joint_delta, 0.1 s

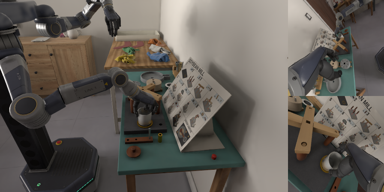R joints 50 61 -75 79 53 -60 10, 606 -242 827, 0 1 -100, 97 25 0, 58, tips 15 10 124, 24 83 125, 6 82 125, -10 43 56, -22 42 51. L joints 61 94 -56 95 113 -89 -22, 441 206 1100, 0 0 -100, -45 89 0, 40, tips 15 -19 124, 24 -74 125, 7 -74 125, -10 -40 66, -21 -39 60. Torso joints 517. Base. Camera 558 -886 1301, 6 86 -51, 100 -7 -1

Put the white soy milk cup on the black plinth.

R502504486497503512505485t501513499i499493500m500493499r500500500l501499501 L500501500500500500500501t500500500r500500500l500500500 B500500500
